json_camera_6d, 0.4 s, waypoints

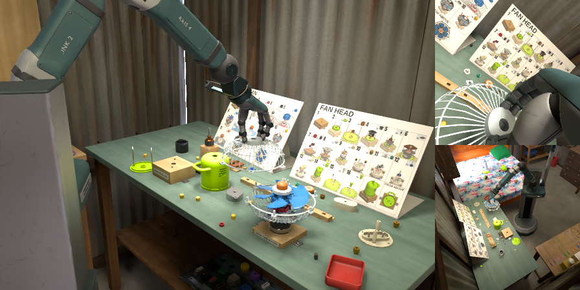R 103 -24 1136, 0 94 34, 85 -18 50, 40, tips 15 18 124, 21 72 125, 4 74 125. Base. Camera 615, 0 -94 -33
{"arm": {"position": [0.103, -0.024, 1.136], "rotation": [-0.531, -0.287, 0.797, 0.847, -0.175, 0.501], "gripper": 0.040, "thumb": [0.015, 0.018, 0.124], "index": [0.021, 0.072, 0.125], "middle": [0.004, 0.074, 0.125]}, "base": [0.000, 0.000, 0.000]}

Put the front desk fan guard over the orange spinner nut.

{"arm": {"position": [0.175, 0.022, 1.040], "rotation": [-0.353, -0.312, 0.882, 0.936, -0.121, 0.332], "gripper": 0.025, "thumb": [0.016, 0.034, 0.121], "index": [0.020, 0.062, 0.123], "middle": [0.005, 0.068, 0.123]}, "base": [0.000, 0.000, 0.000]}
